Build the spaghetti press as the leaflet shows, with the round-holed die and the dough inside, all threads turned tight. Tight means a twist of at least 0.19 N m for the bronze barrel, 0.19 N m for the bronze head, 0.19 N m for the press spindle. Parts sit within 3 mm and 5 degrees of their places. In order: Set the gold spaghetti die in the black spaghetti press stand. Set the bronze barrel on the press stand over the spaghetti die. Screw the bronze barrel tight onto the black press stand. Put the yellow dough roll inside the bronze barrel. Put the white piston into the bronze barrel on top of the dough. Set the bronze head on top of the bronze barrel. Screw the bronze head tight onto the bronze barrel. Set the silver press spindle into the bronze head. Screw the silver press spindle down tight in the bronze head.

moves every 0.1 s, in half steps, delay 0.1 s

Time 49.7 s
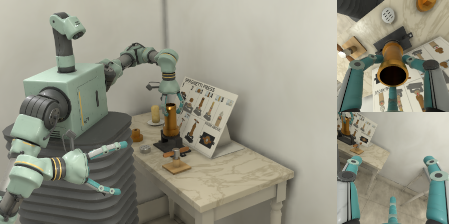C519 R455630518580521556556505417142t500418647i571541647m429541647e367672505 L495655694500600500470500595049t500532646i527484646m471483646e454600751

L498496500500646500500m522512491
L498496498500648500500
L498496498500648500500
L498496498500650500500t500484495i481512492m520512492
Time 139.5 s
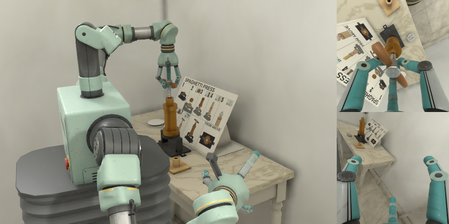C519 R538630488532521592594505466142t500418647i571541647m429541647e475672425 L495625695500600500413500450023t500520645i517490645m484491645e428568673

L498510498
L498508498500506498500
L498504498500532500500
L499500496498568500500
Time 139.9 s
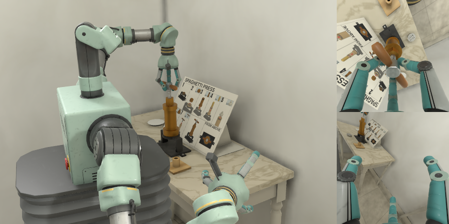C519 R538630487532521592594505466142t500418647i571541647m429541647e475672425 L495627695500600500413500451023t500520645i517490645m484491645e428569673

L499500496500606500500
L500500498500632500500i473521478
L499500496500648500500e504498499
L499500496500654500500
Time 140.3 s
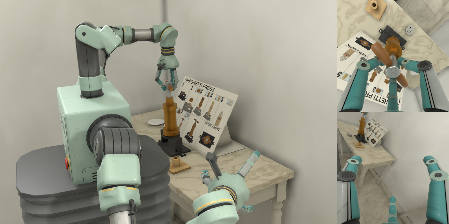C519 R538630487532521592594505466142t500418647i571541647m429541647e475672425 L495627695500600500400500506023t500520645i517490645m484491645e428568672

L499500496500656500500
L497500496500656500500
L497500496500656500500
L497500496500656500500e504498499
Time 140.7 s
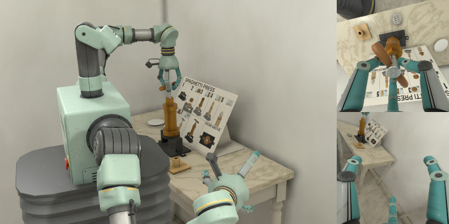C519 R538630487532521592594505466142t500418647i571541647m429541647e475672425 L495627694500600500439500579023t500520645i517491645m484491645e428567672

L497500496500654500500
L498500498500656500500m526516482
L498500498500656500500
L498500498500656500500
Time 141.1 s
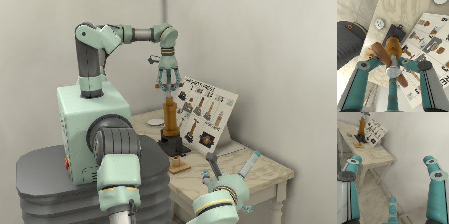C519 R538630487532521592594505466142t500418647i571541647m429541647e475672425 L495628694500600500520500598023t500521645i517491645m484491645e428566672

L498500498500656500500e502500500
L498500498500648500500
L500500498500608500500
Lt500475485
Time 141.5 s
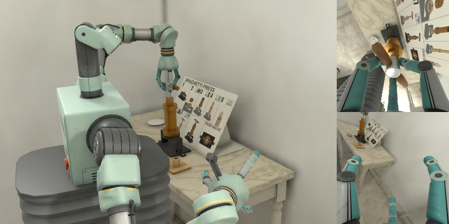C519 R538630487532521592594505466142t500418647i571541647m429541647e475672425 L495628694500600501590500544023t500520645i517491645m484491645e428565671

L500500498500524500500
hold
hold
hold
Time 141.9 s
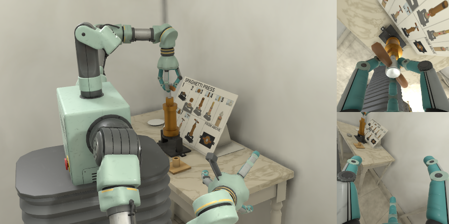C519 R538630487532521592594505466142t500418647i571541647m429541647e475672425 L495628694500600500594500534023t500520645i517491645m484491645e428565671

Lt500483491i480515486m517511490
Lt500497501i492508497m506504499
Lt500527508i522490507m476486508
Lt500551505i543475505m452472504
L500502498t500555499i543474502m451471500
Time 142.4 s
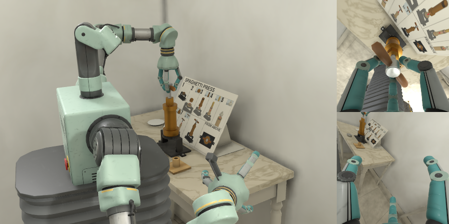C519 R538630487532521592594505466142t500418647i571541647m429541647e475672425 L495628694500600500594500534089t500556653i544476653m454474653e428565671

Lt500534495i531480496m465480494
Lt500516495i520487494m483490494
Lt500507498m492496497
hold
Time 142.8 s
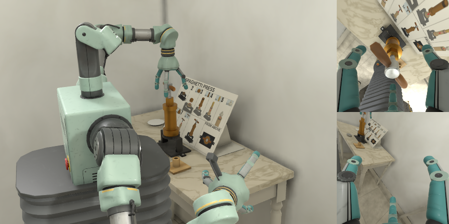C519 R538630487532521592594505466142t500418647i571541647m429541647e475672425 L495628694500600500594500534142t500580647i569460647m430460647e428566671

L503494495t500503499m499499500
L515488485
L526482476t500499500
L534480468t500499500
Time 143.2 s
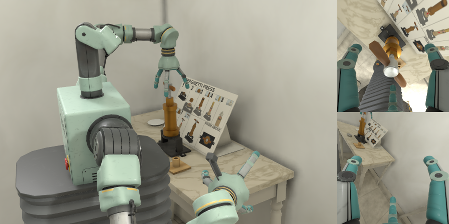C519 R538630487532521592594505466142t500418647i571541647m429541647e475672425 L497627693500600500594500534142t500583646i571459647m429459647e430564671

L543484479
L555490501
L569494519
L581498516
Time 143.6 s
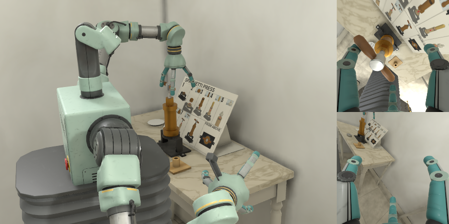C519 R538630487532520592594505466142t500418647i571541647m429541647e475672425 L505625692500600500594500534142t500582646i571457646m429459647e438562669

L587498497
L581500469i499502501
L568498443i499503501e560498484
L546498423
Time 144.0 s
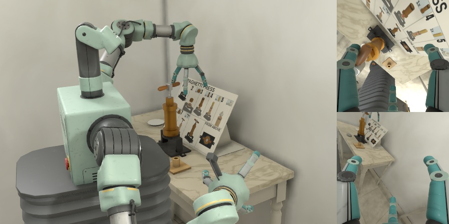C519 R538630487532521592594505466142t500418647i571541647m429541647e475672425 L519626689500600500594500534142t500582646i573458646m429459647e452561666

L519498414
L490498412i497502501
L463498418i496501502
L439498433
